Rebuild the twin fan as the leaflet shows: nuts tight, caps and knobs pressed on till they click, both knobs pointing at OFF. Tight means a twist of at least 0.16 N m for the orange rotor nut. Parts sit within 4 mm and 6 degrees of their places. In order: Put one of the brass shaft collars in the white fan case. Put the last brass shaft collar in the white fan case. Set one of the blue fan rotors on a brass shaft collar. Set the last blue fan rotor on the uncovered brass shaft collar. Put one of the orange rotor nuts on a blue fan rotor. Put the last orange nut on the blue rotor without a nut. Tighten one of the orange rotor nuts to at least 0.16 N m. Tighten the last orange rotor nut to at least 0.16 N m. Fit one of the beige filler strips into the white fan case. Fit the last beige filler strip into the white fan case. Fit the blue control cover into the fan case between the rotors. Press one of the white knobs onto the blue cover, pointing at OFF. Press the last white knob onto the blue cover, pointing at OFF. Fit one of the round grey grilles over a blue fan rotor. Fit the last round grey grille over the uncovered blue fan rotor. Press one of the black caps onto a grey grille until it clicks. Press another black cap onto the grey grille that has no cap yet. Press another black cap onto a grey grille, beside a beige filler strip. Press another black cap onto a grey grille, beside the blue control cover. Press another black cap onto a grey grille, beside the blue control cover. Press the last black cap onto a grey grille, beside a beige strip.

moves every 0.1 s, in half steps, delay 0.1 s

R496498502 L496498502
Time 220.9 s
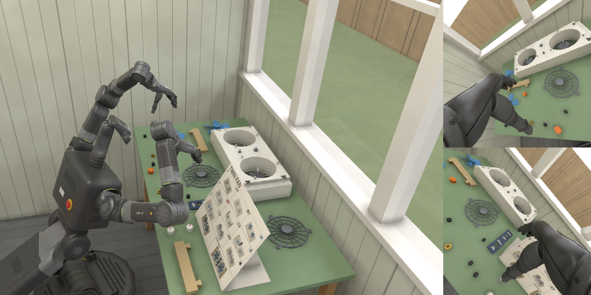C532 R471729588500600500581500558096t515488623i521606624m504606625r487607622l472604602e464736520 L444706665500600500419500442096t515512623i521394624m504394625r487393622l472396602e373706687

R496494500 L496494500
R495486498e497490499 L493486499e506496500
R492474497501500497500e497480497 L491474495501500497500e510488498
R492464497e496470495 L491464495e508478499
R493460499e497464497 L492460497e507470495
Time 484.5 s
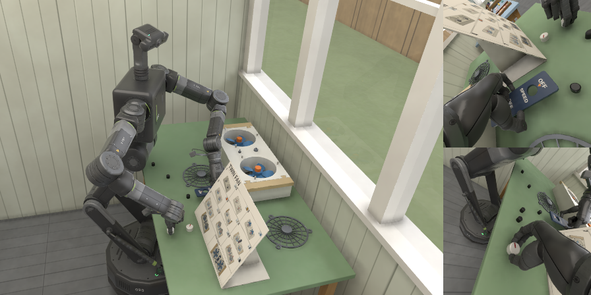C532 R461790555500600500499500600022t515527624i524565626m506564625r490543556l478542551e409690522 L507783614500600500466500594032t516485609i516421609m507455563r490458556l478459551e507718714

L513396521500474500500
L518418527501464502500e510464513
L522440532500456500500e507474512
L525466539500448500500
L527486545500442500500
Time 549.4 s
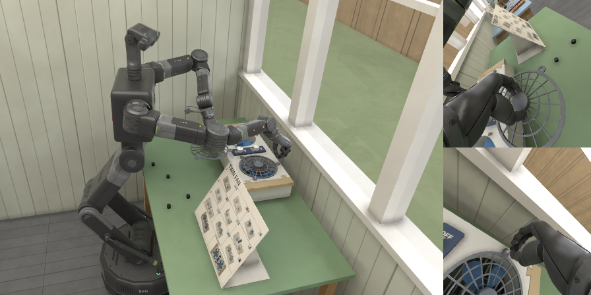C532 R585756651500600499596500527009t516535625i524559625m506559625r490543556l478542551e502699593 L499755664500600500455500589038t515481624i525428625m507427625r490458556l478458551e479680761

Ri499494498 L580498592500482500500
Rt500518494m499488494 L582498593500480500500e466488534
L580498592502480499500
Rt500519493i498493498 L580496592502480499500
L576500589502480499500
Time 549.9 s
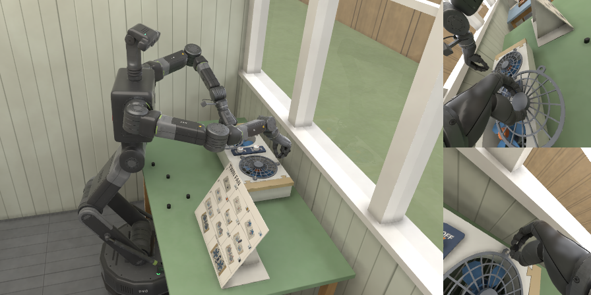C532 R585756651500600499596500527008t516536625i524559625m506559625r490543556l478542551e503699593 L521754689500600500440500580038t515481624i525428625m507427625r490457556l478458551e469678771

Rm499487493 L572506585500482500500
Rt500519493 L563512573500484500500
Ri499492497m500487493 L549516555500488500500
L533520536502492499500
L517518519
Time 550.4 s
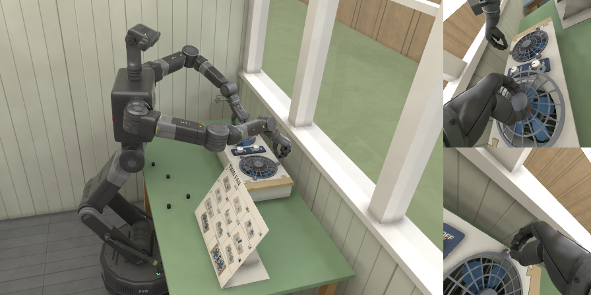C532 R585756652500600499596500527008t516536624i523559625m505558625r490543556l478542551e503699593 L538756709499600500429500570038t515481624i525428625m507427625r490457556l478458551e467682775

L507512506
L501504502
hold
hold
hold
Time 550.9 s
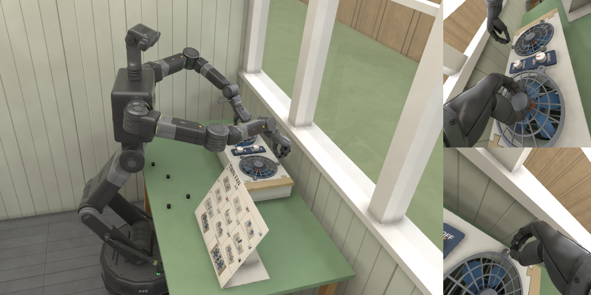C532 R585756651500600499596500527008t516536625i524559625m506559625r490543556l478542551e503699592 L541759712500600500428500569038t515481624i525428625m507427625r490457556l478458551e467684774

hold
hold
L498496496e503492497
L498496494
hold
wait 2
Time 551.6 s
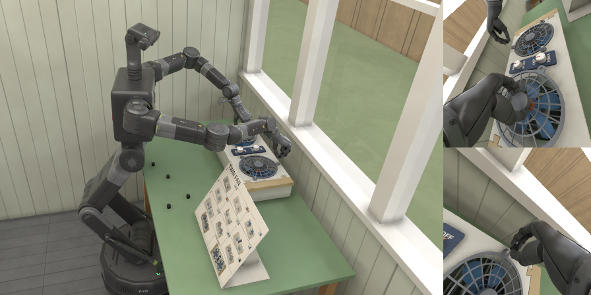C532 R585756651500600499596500527008t516536625i524559625m506559625r490543556l478542551e502699593 L541759711500600500428500569038t515481624i525428625m507427625r490457556l478458551e467683774

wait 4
L497500499499498498500
L496502500499496498500
L494504500
L496502500
L497502499
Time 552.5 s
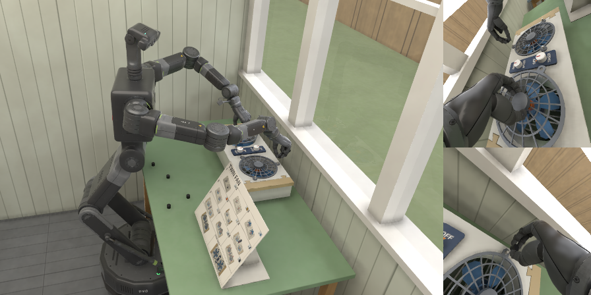C532 R585756651500600499596500527008t516536625i524559625m506559625r490543556l478542551e502699593 L541760711500600500427500568038t515481624i525428625m507427625r490457556l478458551e467683774

L499504498
L498508496
L498510496
L497506499
L497500499
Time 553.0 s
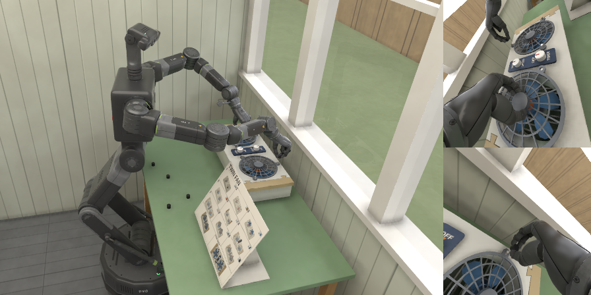C532 R585756651500600499596500527008t516536625i524559625m506559625r490543556l478542551e502699593 L541762712500600500427500568038t515481624i525428625m507427625r490457556l478458551e467684774

hold
hold
L499506498
L499512498t503477494i498513497
L497514497
L497508497
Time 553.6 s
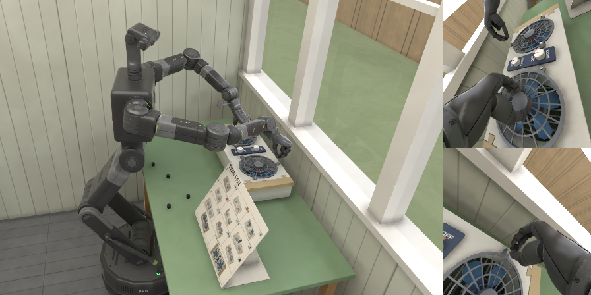C532 R585756651500600499596500527008t516536625i524559625m506559625r490543556l478542551e502699593 L541764712500600500427500568038t515481624i524428625m507427625r490457556l478458551e468685774

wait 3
L499498498t501488498i499507499m500506499
Lt500501500i500501500m500501500
Li500499500m500499500
Lt500501500i500498500m500498500
Lt500501500i500497500m500498500
L497498499t500502500i500497500m500497500
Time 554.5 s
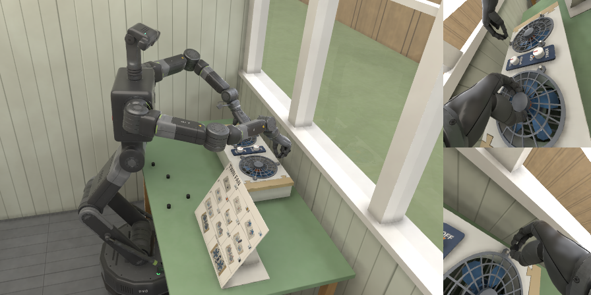C532 R585756651500600499596500527008t516536625i524559625m506559625r490543556l478542551e502699593 L541765712500600500427500568043t515483624i524425625m507425625r490457556l478458551e468686774

Lt500507500i500493500m500493500r500502504l500501503
Lt500505500
Li499496500r500502507l501502506
L497496497t500495500i499504500m499504500r500501507l501502507
R494504496502502499500 L497486497t500489500i499510500m499510500
R491512495 L494474496500502500500t500496500i500501500m500501500l500500502
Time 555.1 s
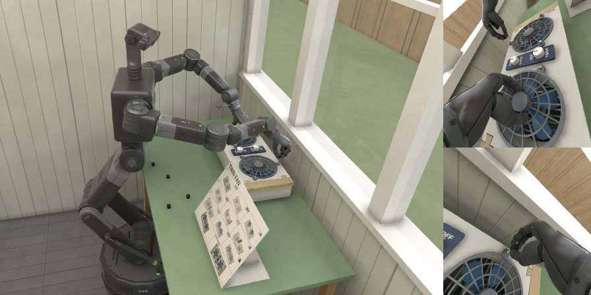C532 R585756651500600499596500527008t516536625i524559625m506559625r490543556l478542551e502699593 L541765712500600500427500568053t515488624i524420625m507419625r490460563l479461557e468686774

R491518495 L482462488500508500500t500489499i500504500m500504499r500500499l500499499
R495518498 L466460475500516500500t501481496i499508498m500508497r500500497l501500497
R497518499t499519493i498493498 L442462459500528500500t502477495i499512498m500512497l501499497e489484509
R497514499 L420468444500538500500t500503501i500502500m500501501r500500502l500500502e490486508
R497512499 L402482432500548500500t499507502i501498501m500498502l500500502e493494505
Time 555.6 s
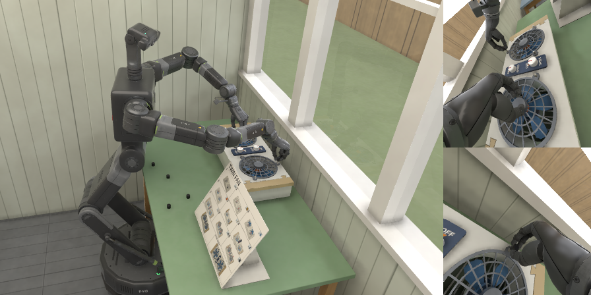C532 R584760651500600500596500526008t516536625i524559625m506559625r490543556l478542551e502701592 L535758707501600500434501575017t516465621i523432624m506432623r490460563l479461557e465683776

R497512497 L393494426501554502500t499512503r500500502
R498506496t499520492 L389504421501556502500r500500501l500500501
Ri499492497m499486492 L391512422501554502500
R497500499t499521492 L390520423498554501500e526512478
L392526424498552501500
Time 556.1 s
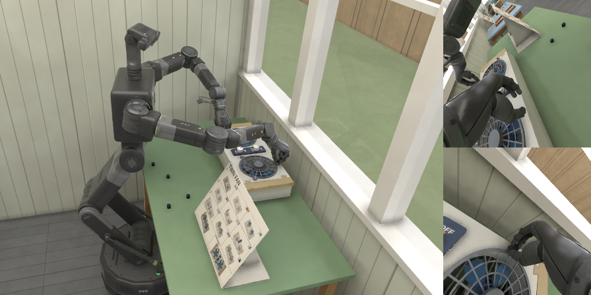C532 R584763651500600500596500526008t516536624i524559625m506559625r490543556l478542551e502702592 L509757690501600500473500596030t515475624i524430625m506430625r490460566l479461560e466683775

L392534424500552500500
L390538425501554502500
L391538426501554502500e553528441
L390538425500554500500e557530429
L392538424500552500500e558532417
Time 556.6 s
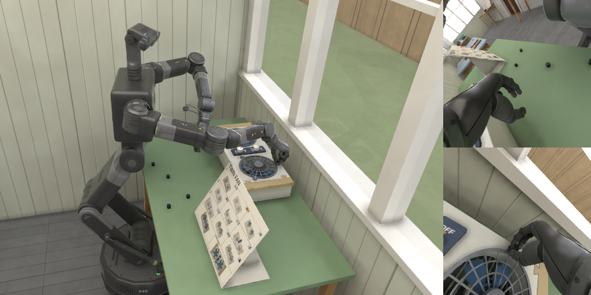C532 R584763651500600500596500526007t516536624i524559625m505558624r490543556l478542551e502703592 L483765671500600500519500598030t515476624i524430625m506430625r490460566l478461560e476689765

L393540426498552501500e555540403
L397542430498550501500
L403546434500546500500
L421554446500538500500
L439560458500530500500e509566429
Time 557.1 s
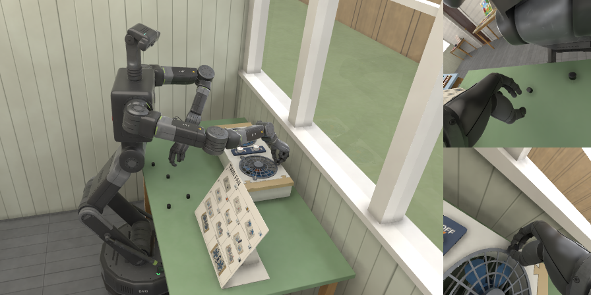C532 R584763651500600500596500526007t516536624i524559625m505558624r490543556l478542551e502703592 L457776654500600500559500581030t515476624i524430625m506430625r490460566l478461560e489698741

L465558478500518500500e492572466
L478552490
L492536497
L497520499
hold
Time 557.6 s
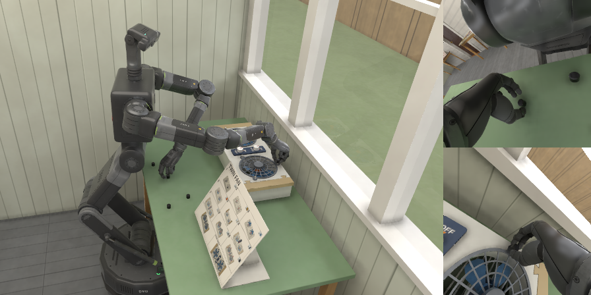C532 R584763651500600500596500526007t516536624i524559625m505558624r490543556l478542551e502703592 L448789648500600500570500571030t515476624i524430625m506430625r490460566l478461560e489712731

hold
Rt498521492i498491497 L498498501
hold
hold
hold
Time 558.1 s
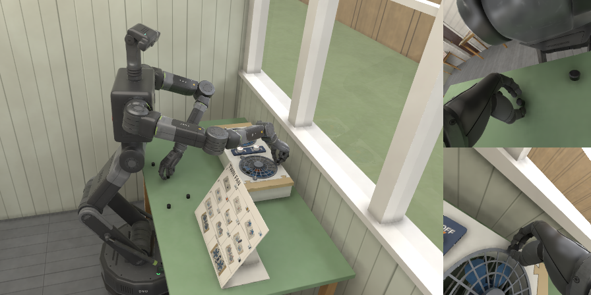C532 R584763651500600500596500526007t515536624i524559625m505558624r490543556l478542551e502703592 L449790648500600500570500571030t515476624i524430625m506430625r490460566l478461560e489713731

hold
L499500503
hold
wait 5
R499502498 Lt500495500i500504500m500504500
R499510498 L499498498
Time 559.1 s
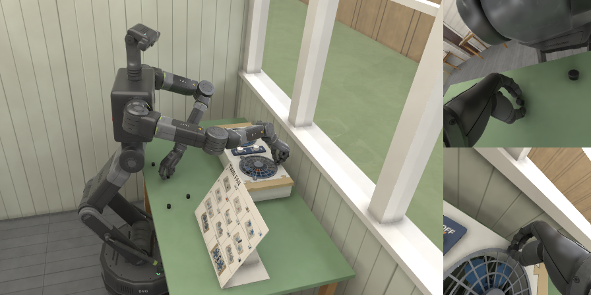C532 R584763651500600500596500526007t515536624i524559625m505558624r490543556l478542551e502703592 L449791648500600500570500571030t515476624i524430625m506430625r490460566l478461560e489713731

R497514499 Lt500495500i500504500m500504500
R497516499 Lt500496500i500504500m500504500
R497514499 Lt500496500i500504500m500504500
R497520499 L498498501498502501500t500496500i500504500m500504500
Lt499496500i500504500m500504500
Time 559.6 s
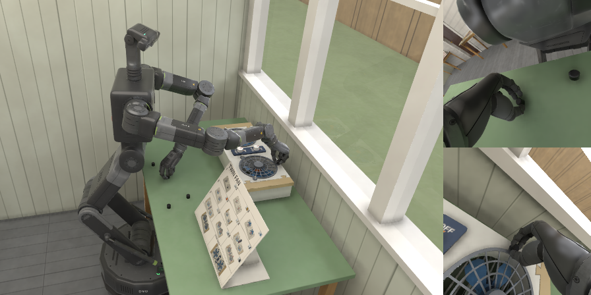C532 R584765651501600500596499526007t515536624i524558625m505558624r490543556l478542551e502704593 L449790648500600500570500571017t516469624i524437625m506437625r490460566l478461560e489713731

Lt499496500i500504500m500504500
R498508496 Lt500501500i500504500m500499500
R498500496 Lt501494498i500501499m500502499
R498494496 Lt502485495i499504498m500506497r500500497l500500498
R497490497 Lt502482494i498506498m500508497l501500497
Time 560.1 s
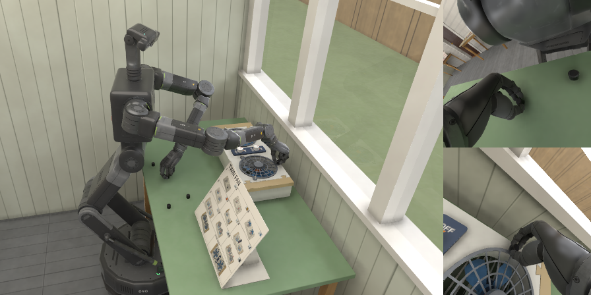C532 R584765651500600500596499526007t515536624i524558625m505558624r490543556l478542551e502704593 L449790648500600499571501571013t515468625i524441626m506439625r490460566l478461560e488713732

Lt501487496m500506498r500500497
Lt501486495i498508497m499507497r500500497l501499497
R499490498 Li499508497r500500497
Lr500500497l500500498
Lr500500497l500500498
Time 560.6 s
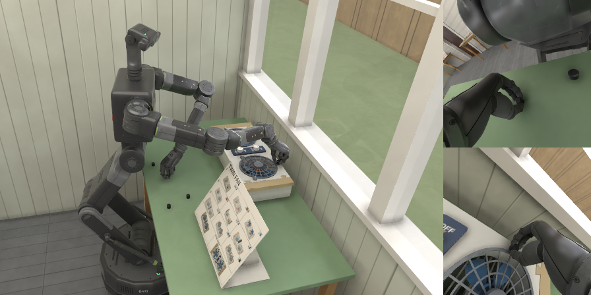C532 R584765651500600500596500526007t515536624i524559625m505558624r490543556l478542551e502704593 L449790648499600500570501571009t515464624i523440625m506440625r490460561l479460555e488713732

R499494498t500511496i499495498m500493497
R499498498t500501500i500499500m500499500 Lr500499497l500499498
R499500498t500499500i500501500m500501500
Rt500499500i500502500m500502500
Rt499499500i500502500m500502500 Lr499499499l500499499
